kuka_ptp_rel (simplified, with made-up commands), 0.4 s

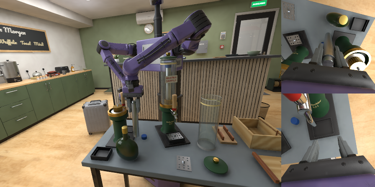R joints 102 16 35 120 17 48 97, 399 -54 122, 39 23 -89, 50 -87 -1, 56. L joints 110 34 49 97 84 70 66, 521 177 234, 3 2 -100, 52 -85 0, 31. Torso joints 838. Base. Camera 924 621 498, -69 -67 -29, -68 73 -7

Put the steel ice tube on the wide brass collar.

R: PTP_REL {A1 0.16, A2 0.05, A3 0.01, A4 0.17, A5 0.06, A6 0.03, A7 -0.02}
L: PTP_REL {A1 8.98, A2 -5.49, A3 2.84, A4 -2.64, A5 4.25, A6 12.55, A7 27.07}
L: GRIP(0.0)
SET_torso({t1 -0.8})
